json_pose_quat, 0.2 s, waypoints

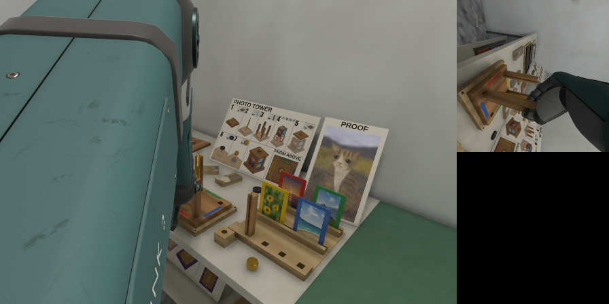R 218 -736 156, -36 -75 -56, 85 -51 14, 15, tips 16 30 124, 20 60 126, 4 60 125. Base. Camera 24 -90 535, 15 -91 -39, -98 -18 5
{"arm": {"position": [0.218, -0.736, 0.156], "rotation": [0.284, 0.783, 0.405, -0.377], "gripper": 0.015, "thumb": [0.016, 0.030, 0.124], "index": [0.020, 0.060, 0.126], "middle": [0.004, 0.060, 0.125]}, "base": [0.000, 0.000, 0.000]}

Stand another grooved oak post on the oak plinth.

{"arm": {"position": [0.221, -0.746, 0.154], "rotation": [0.243, 0.791, 0.425, -0.367], "gripper": 0.001, "thumb": [0.017, 0.050, 0.118], "index": [0.020, 0.046, 0.121], "middle": [0.004, 0.055, 0.123]}}
